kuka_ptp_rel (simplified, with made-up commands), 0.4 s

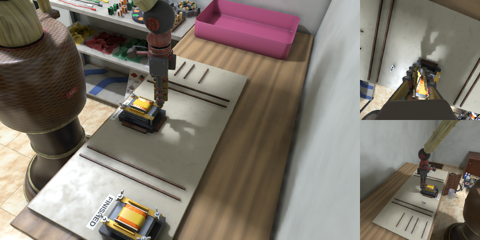R joints -4 16 38 93 1 33 -17, 564 40 104, 0 0 -100, 36 -93 0, 14. Torso joints 264. Base. Camera 875 -547 692, -26 64 -72, 91 41 4

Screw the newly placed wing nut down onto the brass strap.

PTP_REL {A1 -0.14, A2 -0.74, A3 -0.52, A4 0.24, A5 -0.26, A6 1.26, A7 -3.68}
GRIP(45.0)
